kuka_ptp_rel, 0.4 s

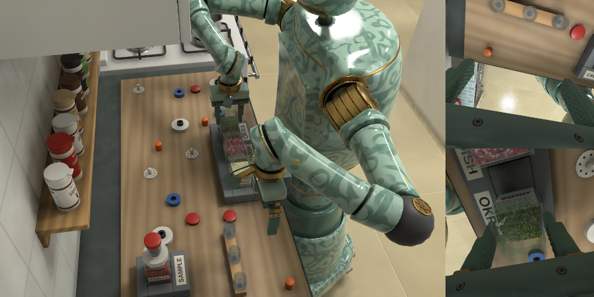R joints 102 21 -102 130 -121 94 -9, 298 -50 112, 0 0 -100, 100 -2 0, 58. L joints 144 92 -116 131 156 -138 94, 301 396 241, -1 0 -100, 0 -100 0, 110. Torso joints 353. Base. Camera 499 969 1037, -12 -69 -71, -98 18 0

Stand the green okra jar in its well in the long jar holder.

R: PTP_REL {A1 -0.21, A2 0.03, A3 -0.26, A4 0.09, A5 -0.29, A6 -0.14, A7 0.21}
R: GRIP(73.8)
L: PTP_REL {A1 -0.01, A2 -0.03, A3 -0.02, A4 -0.06, A5 -0.04, A6 0.04, A7 -0.06}
